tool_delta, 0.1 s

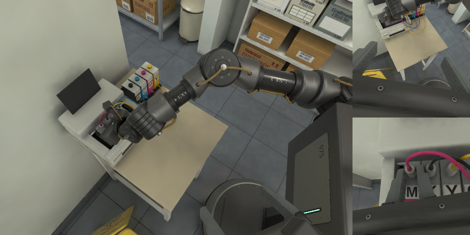R -230 765 374, -66 68 32, 44 0 90, 20. L 120 413 61, -34 61 72, 93 14 33, 110. Camera 902, 3 88 48, 100 -4 0

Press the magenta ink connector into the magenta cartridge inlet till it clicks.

R501500500500500500509 L500501500
